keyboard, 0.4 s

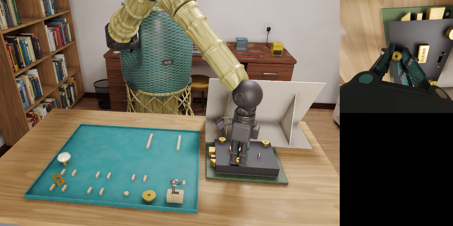R 227 564 729, 1 100 1, 43 -1 90, 21. Base. Camera 641, 0 48 88, 100 0 0

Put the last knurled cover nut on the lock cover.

> s1 e2 x21
